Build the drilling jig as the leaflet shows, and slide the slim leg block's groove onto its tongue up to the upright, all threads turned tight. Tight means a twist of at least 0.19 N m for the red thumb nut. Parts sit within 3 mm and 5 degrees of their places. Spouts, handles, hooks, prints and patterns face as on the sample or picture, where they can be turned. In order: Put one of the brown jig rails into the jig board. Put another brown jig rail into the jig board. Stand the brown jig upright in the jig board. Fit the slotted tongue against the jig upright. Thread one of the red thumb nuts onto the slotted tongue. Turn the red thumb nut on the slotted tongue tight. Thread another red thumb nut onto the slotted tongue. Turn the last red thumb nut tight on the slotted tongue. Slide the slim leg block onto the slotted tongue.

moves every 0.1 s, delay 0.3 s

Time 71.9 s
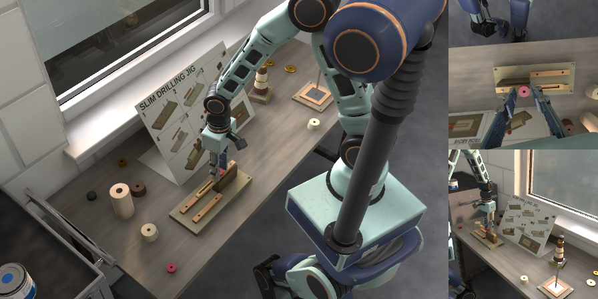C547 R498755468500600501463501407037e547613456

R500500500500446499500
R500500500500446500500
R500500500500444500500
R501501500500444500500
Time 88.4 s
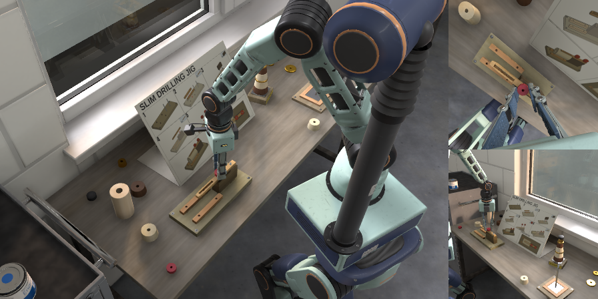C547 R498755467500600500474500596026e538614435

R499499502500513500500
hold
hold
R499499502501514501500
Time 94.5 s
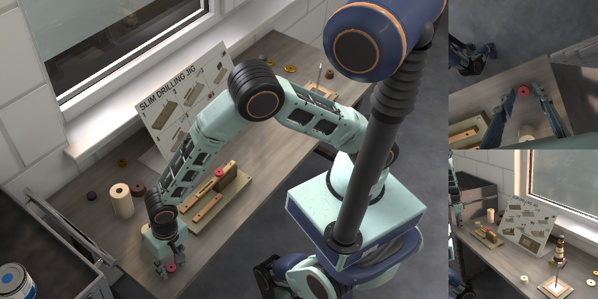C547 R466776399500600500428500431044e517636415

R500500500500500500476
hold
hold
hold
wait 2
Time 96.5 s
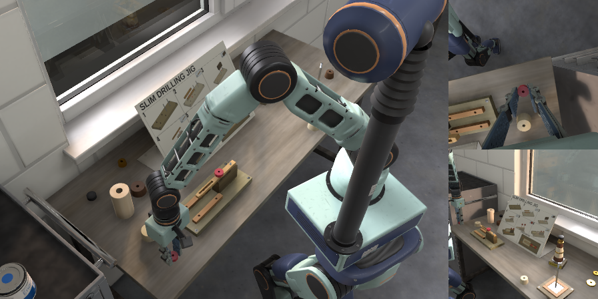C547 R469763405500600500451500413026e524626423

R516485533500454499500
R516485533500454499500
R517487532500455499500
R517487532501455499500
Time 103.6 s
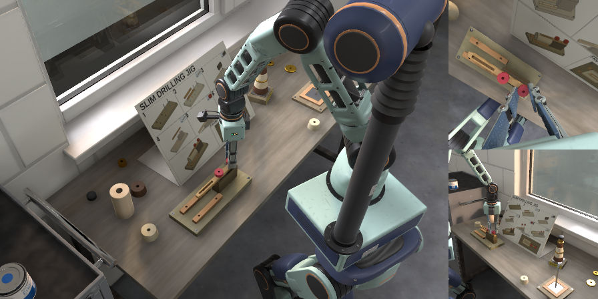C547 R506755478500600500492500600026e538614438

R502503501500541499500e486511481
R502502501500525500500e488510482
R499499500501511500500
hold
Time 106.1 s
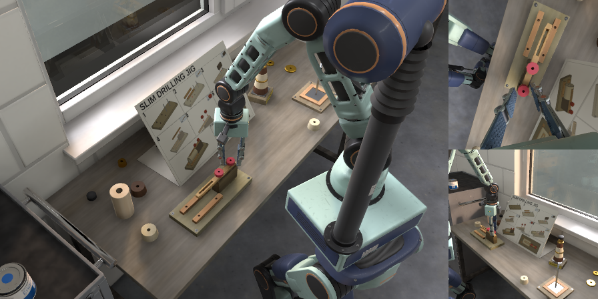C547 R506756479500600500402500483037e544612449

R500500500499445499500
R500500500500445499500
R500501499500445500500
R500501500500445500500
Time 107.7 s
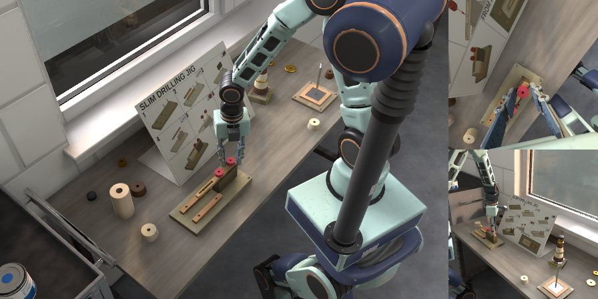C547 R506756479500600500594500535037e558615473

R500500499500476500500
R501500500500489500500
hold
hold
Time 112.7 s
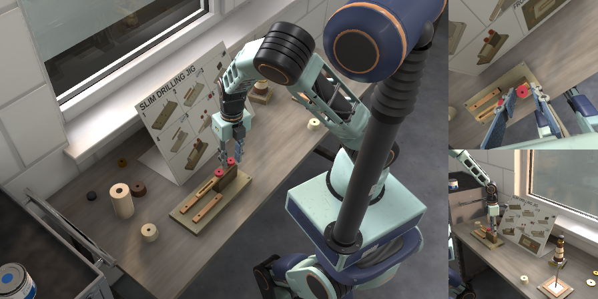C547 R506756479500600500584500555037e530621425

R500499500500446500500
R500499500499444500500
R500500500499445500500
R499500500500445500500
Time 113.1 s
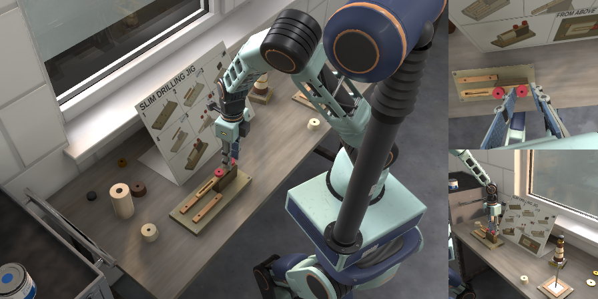C547 R506756479500600500529500596037e534617432

R500500500500445500500
R500500500500444500500
R500500500500444499500e506497512
R500500500500445500500
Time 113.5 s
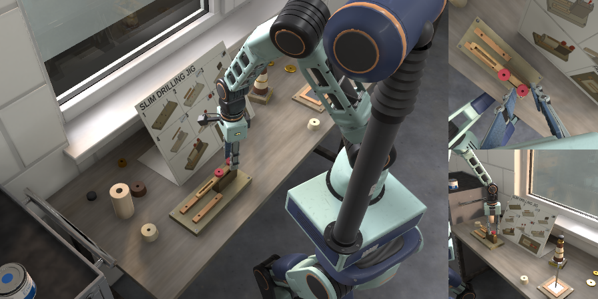C547 R506756479500600500458500591037e538615438

R500500500499445500500
R500500500499445499500
R499500500500445500500
R500500500500444500500
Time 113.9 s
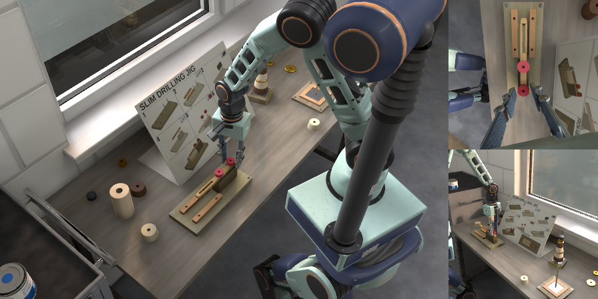C547 R506756479500600500402500520037e542613446

R501500500500445500500
R500500500500445500500
R500500500499445499500
R500500500499444499500
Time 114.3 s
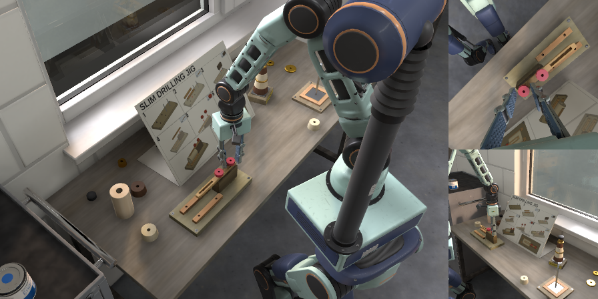C547 R506756479500600500419500441037e546612451

R500500500500444500500
R500500499500445500500
R500500499500446500500e506501510
R500500500500445500500
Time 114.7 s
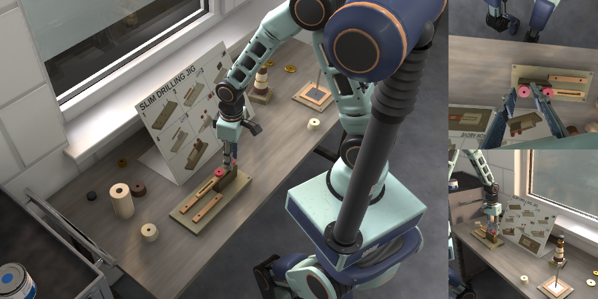C547 R506756479500600500479500402037e548612456

R500500500500444500500
R500500500499445500500
R499501500499445500500
R500500500500446500500
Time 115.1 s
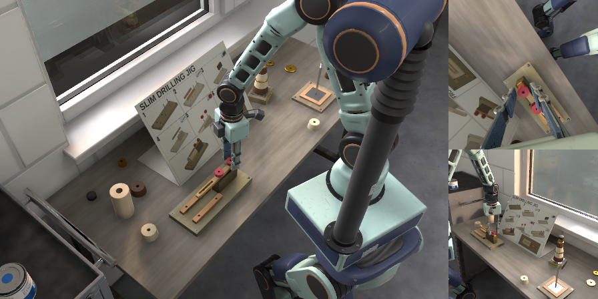C547 R506755479500600501566501425037e552612462

R500500500500445500500
R500500500500444500500
R500500500500445500500
R500500500500447500482e506504512
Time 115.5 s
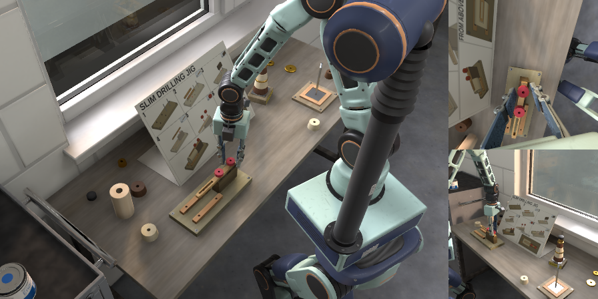C547 R506755479500600500600500497037e556614469

R500500500500461500500
R500500500500476500500
R500500500500490500500
hold
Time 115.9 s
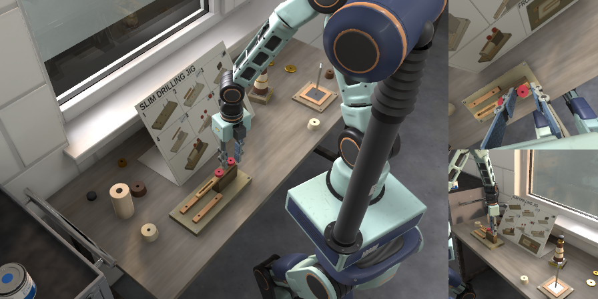C547 R506756479500600500572500569035e559615474

R501500500500500500500
hold
R501500500500500500490
hold
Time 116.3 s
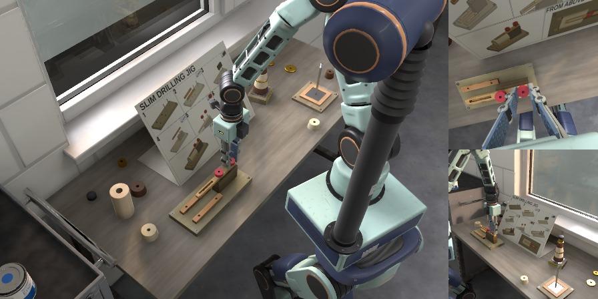C547 R506756479500600500561500579026e559615475

hold
R501500500500517500500
R501500500500534500500
R501500500500546500500
R501500500500553500500
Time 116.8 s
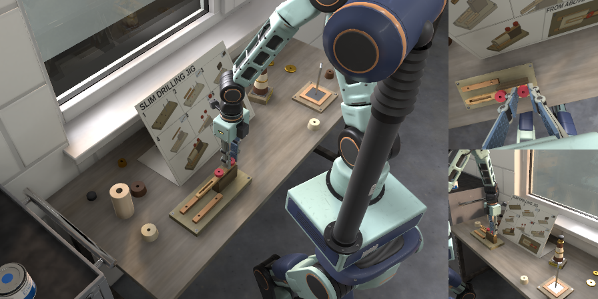C547 R506756479500600500563500577026e559615475

R501500500500557500500
R501500500500556500500
R501500500500556500500
R501500500500556500500
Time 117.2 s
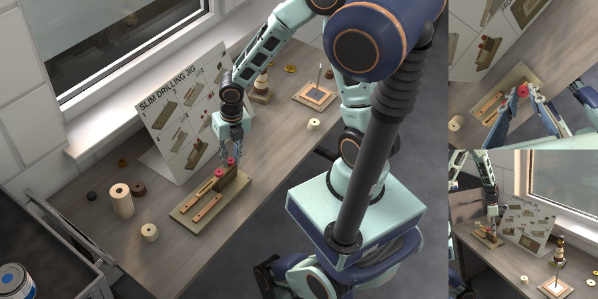C547 R506756479500600500596500528026e556614470

R501500500500556500500
R501500501500556500500
R501500501500556500500
R501500501500556500500
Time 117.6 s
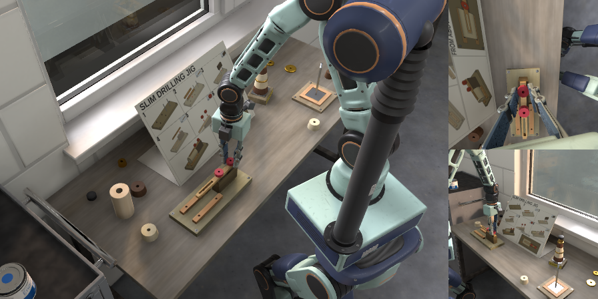C547 R506756478500600500585500448026e553613464

R501500501501556500500
R501500501501556500500
R501500501501555500500
R501500501501556500500
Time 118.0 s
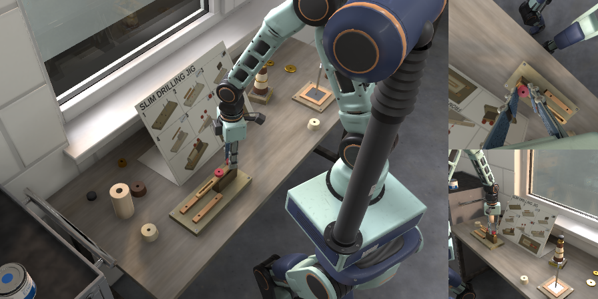C547 R506756478500600500519500402026e550612459

R501499501501555500500
R501499501501556500500
R501499501501557500500
R501499502501557500500
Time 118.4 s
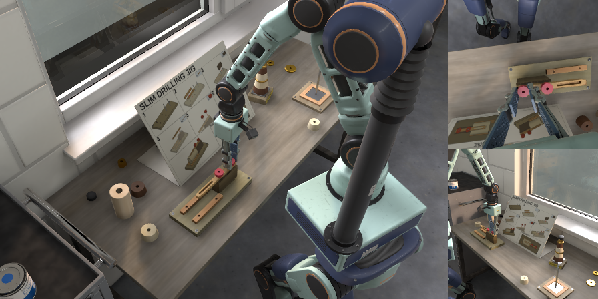C547 R506756478500600499440500420026e547612453

R501499502501555500500e490502482
R501499502501556500500
R502499502501556499500
R502499502501556499500
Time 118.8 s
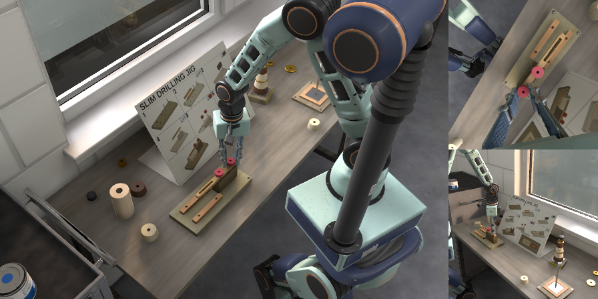C547 R506756478500600499400500491026e543612448

R502499502501556499500
R502499502501555499500
R502499502501556499500
R502499502500556499500
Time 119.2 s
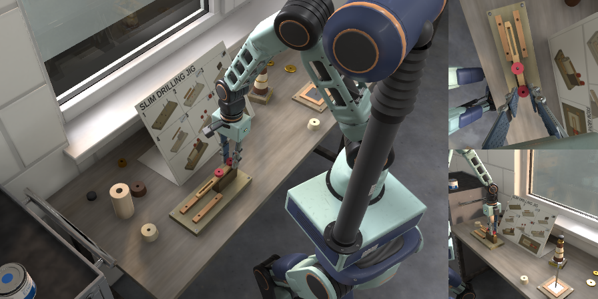C547 R506756478499600499433500575026e538614439

R502499501500557499500
R502499501500556499500
R502499501500556499500
R502499501500553499511
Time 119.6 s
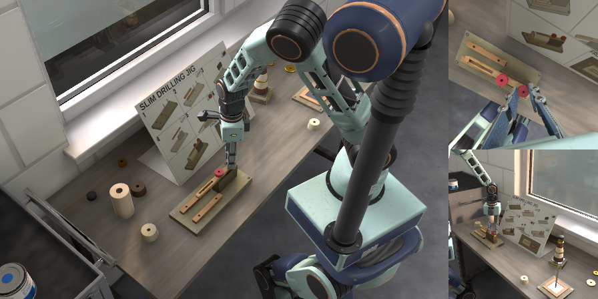C547 R506756478499600500510500599026e534617432

R502498501500539500500
R502498501500524500500e492509485
R502498501500511499500
hold
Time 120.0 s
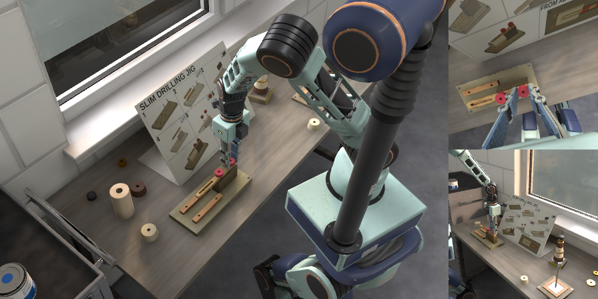C547 R506756478499600500578501563027e530620425

hold
hold
R500500500500500500500
hold
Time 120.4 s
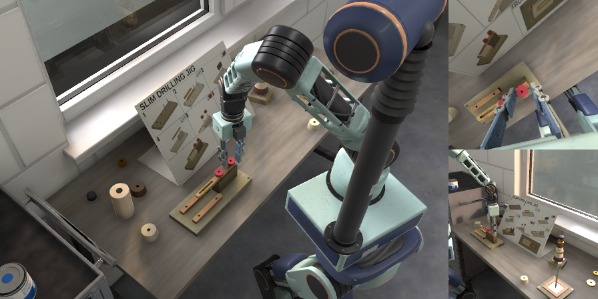C547 R506755479500600500586501550037e528622422

hold
R500500500500485500500
R500500500500468500500
R500500500500456500500
R500500500500451500500
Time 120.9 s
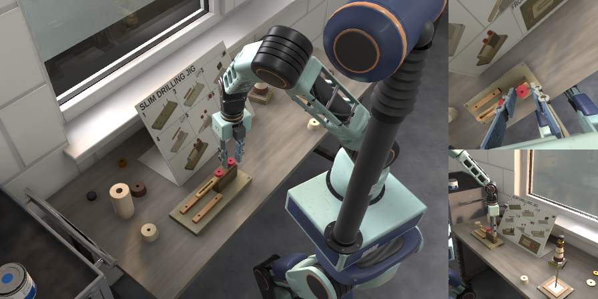C547 R506756479500600500582500557037e529622423

R500500500500448500500
R500500500500447500500
R500500500500446500500
R500500500500447499500
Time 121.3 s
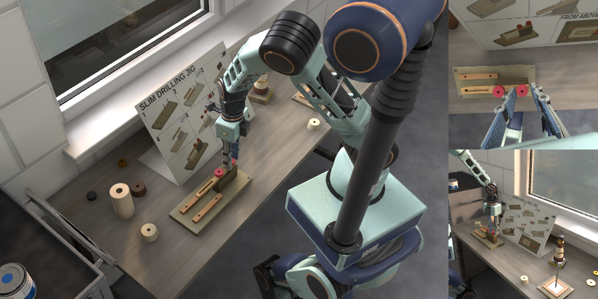C547 R506756479500600500535500594037e532618428

R499500500500447499500
R499500500499448500500
R500500500499447500500
R501500500499447500500
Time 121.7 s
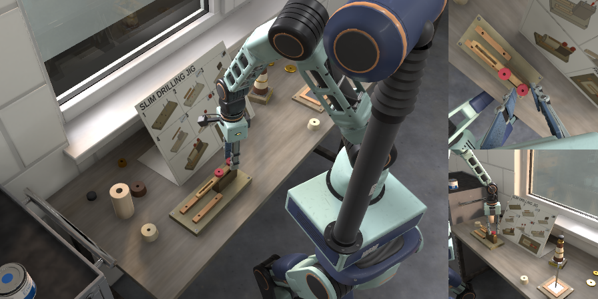C547 R506756479501600501448500585037e537615437

R500500499500447500500
R500500500500448500500
R500500500500447500500
R499500500499447500500e506499510
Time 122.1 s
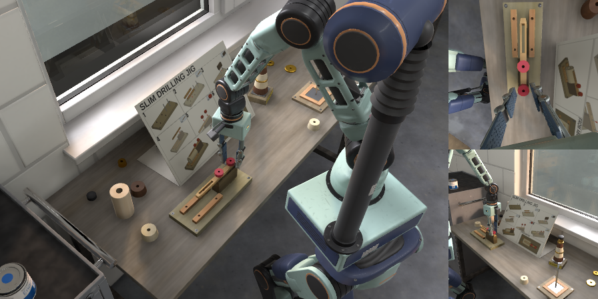C547 R506756479500600500403500523037e541613444

R500500500500447499500
R500500500500447500500
R500500500500448500500
R500500500500447500500
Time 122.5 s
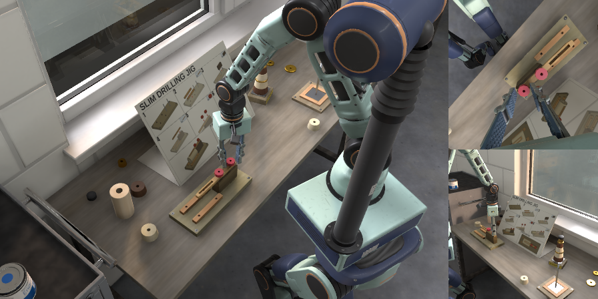C547 R506756479500600500411500455037e544612448

R500500499500447499500
R500500500499447499500
R500500500499447500500
R500500500500447500500
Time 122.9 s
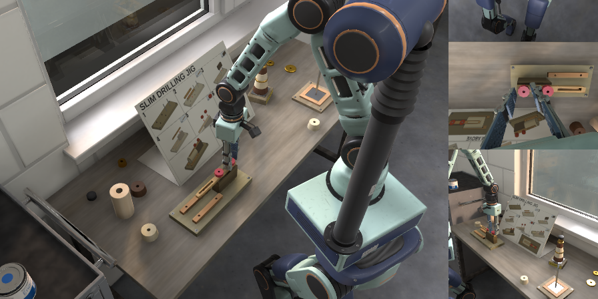C547 R506756479500600501479501402037e547612454

R500500500500447500500
R500500500500447500500
R500500500500448500500
R500500500500447500500
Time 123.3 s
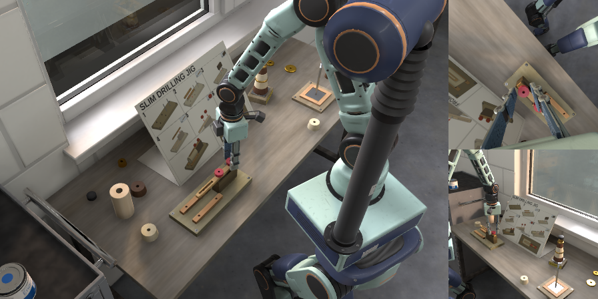C547 R506756479500600500556500417037e551612460

R500500500500447500500
R500500500500447500500
R500500499500447499500
R500500500500450499483
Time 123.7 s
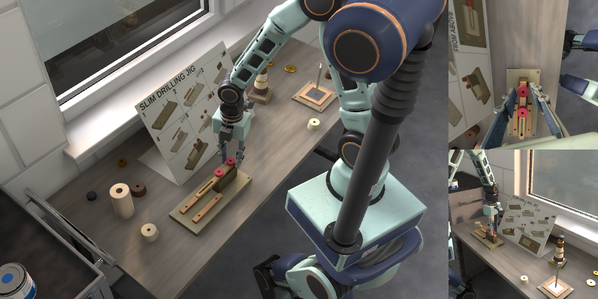C547 R506756479500600500596500472037e553613464

R500500500499463500500
R500500500499478500500e502501505
R501500500500489500500
hold
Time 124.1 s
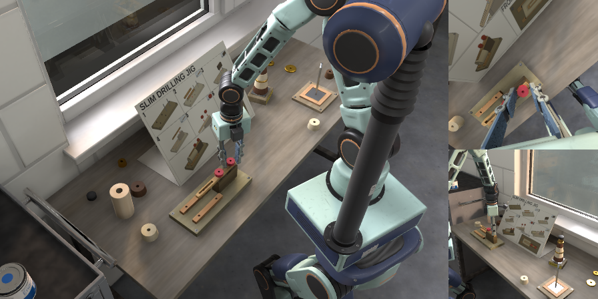C547 R506755479500600500587500549026e557614471

hold
R501500500500517500490
R501500500500534500500
R501500500500545500500
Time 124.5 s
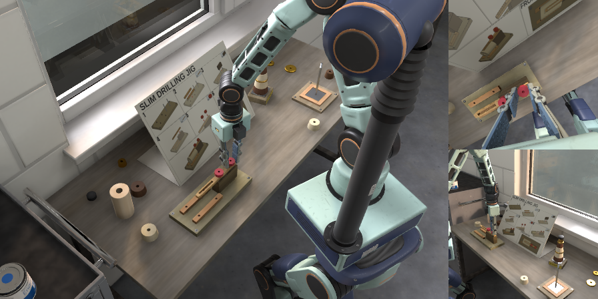C547 R506755479500600500582500557026e557614472

R501500500500552500500
R501500500500555500500
R501500500500556500500
R501500500500557500500
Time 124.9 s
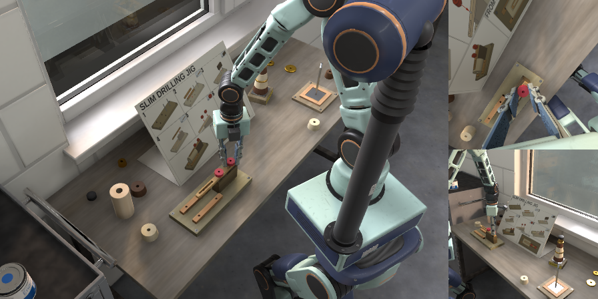C547 R506756479500600500600500500026e555613467

R501500501500556500500
R501500501501556500500
R501500501501555500500
R501500501501556500500
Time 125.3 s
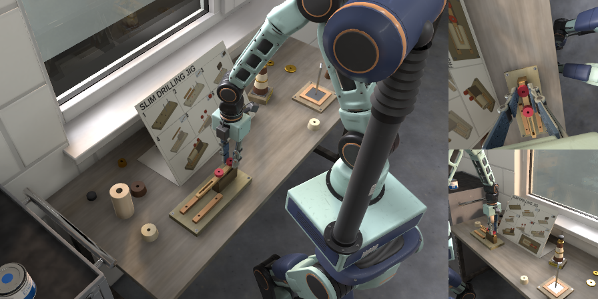C547 R506756478500600500574500433026e552612463

R501500501501556500500
R501500501501555500500
R501500501501555500500
R501500501501556500500
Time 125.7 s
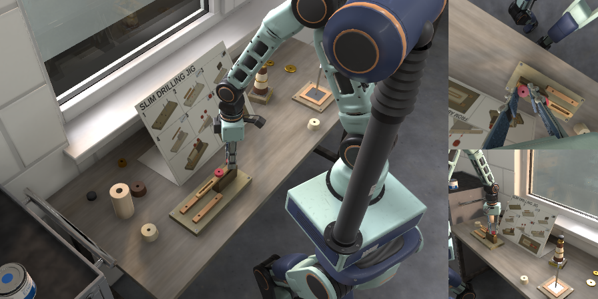C547 R506756478500600499491499400026e548612456

R501500501501556500500
R501500501501556500500e490502482
R501500501501555499500
R501499502501555499500
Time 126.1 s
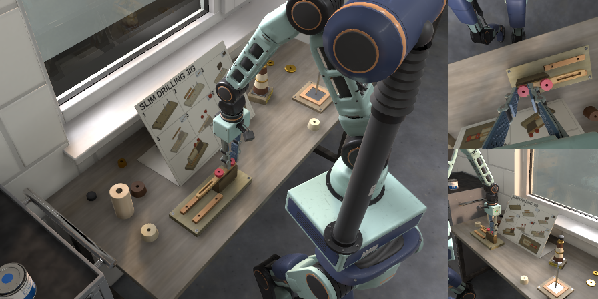C547 R506756478500600499421499439026e545612451

R501499502501556499500
R502499502501556499500
R502499502500556499500
R502499502500555499500
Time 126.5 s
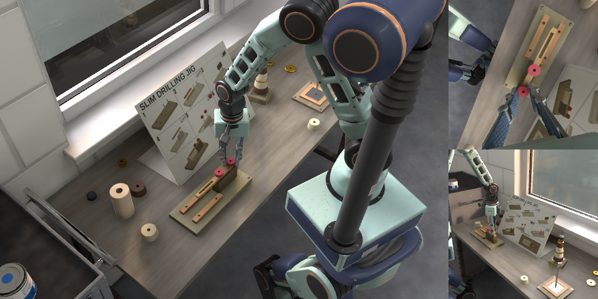C547 R506756478499600500401500516026e541613444

R502499502500556499500
R502499502500555499500
R502499502500555499500
R502499501500556499500
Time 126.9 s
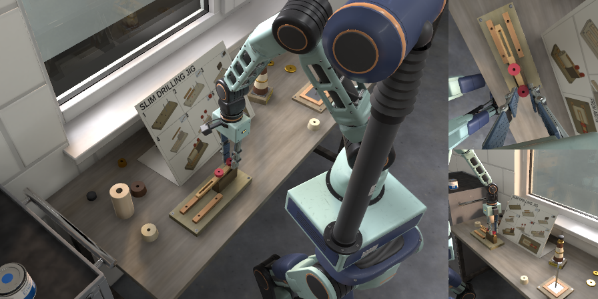C547 R506756478499600500446500584026e538615438

R502499501500555499500
R502499501500547500500
R502499501500538500500e490508484
R502499501500528500500
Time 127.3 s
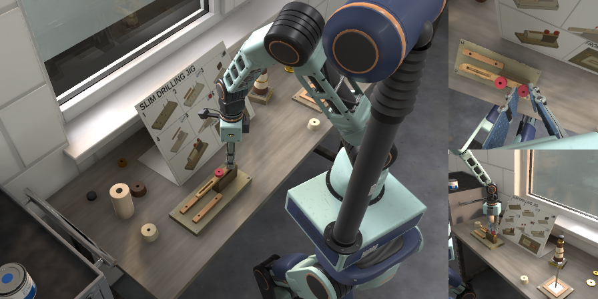C547 R506756478499600500513500599026e535616433

R502499501500520500500
hold
R502499501500506499500
hold
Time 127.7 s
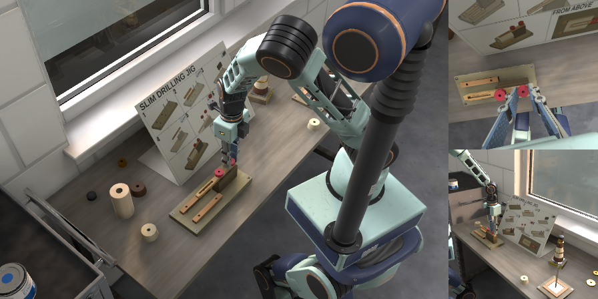C547 R506756478499600500559500581026e530620426

hold
R502499501500515500500
R502499501500526500500
R502499501500525500500
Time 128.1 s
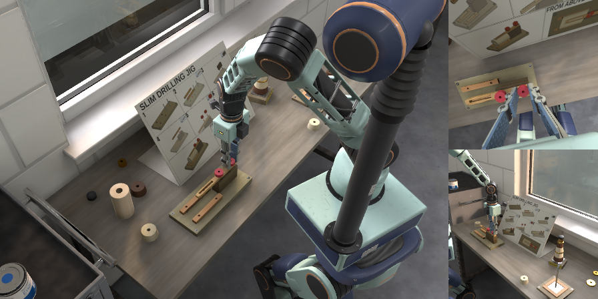C547 R506756478500600500561500579026e530620426

R502499501500518499500
R502499501500512499500
hold
hold
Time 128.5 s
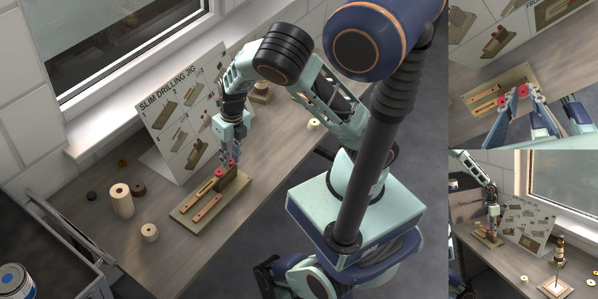C547 R506756478499600500580501560026e529622423

R502499502501503500511
hold
hold
hold
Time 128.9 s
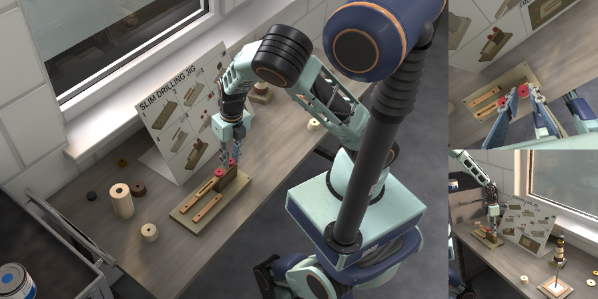C547 R506756478500600500582501557027e528622423

hold
hold
R500500499499485499500
R500500499499468499500
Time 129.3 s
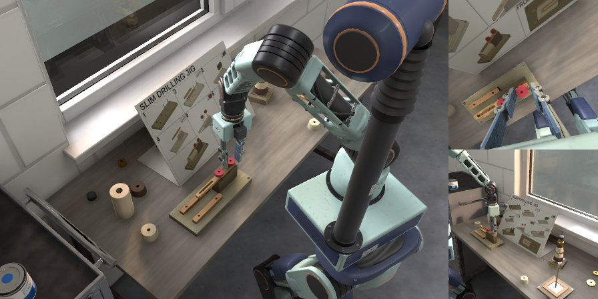C547 R506756479500600500583500555037e528622422

R500500501500457500500
R500500500500453501483
R500500500500462500500
R499499500500477500500
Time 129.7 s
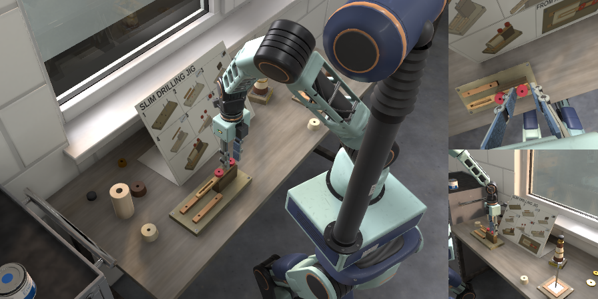C547 R506756479500600500563500578037e529621425

R501499502500490500500
R501499501500496500500
hold
R501499501500499500490
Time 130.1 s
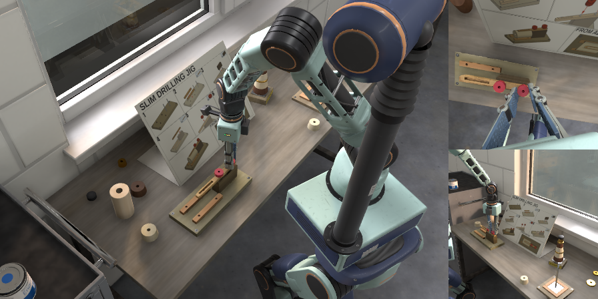C547 R506756478500600500520500598027e533617430

R501499502500500500500
R501499502500508500500
R501499501500517500500
R501499501500526500500
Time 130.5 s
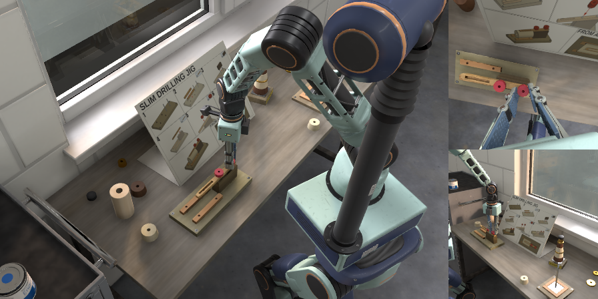C547 R506756478500600500520500598026e533617431

R500499502501531500500
R500499502501526500500
R500499502500519500500
R499499503500512500500
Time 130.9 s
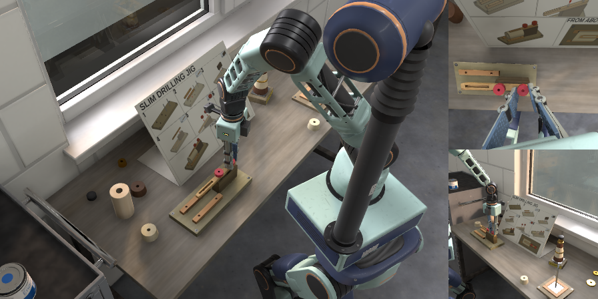C547 R506756478500600500541501591026e532618429

R499499503
hold
hold
R499499503501504500510
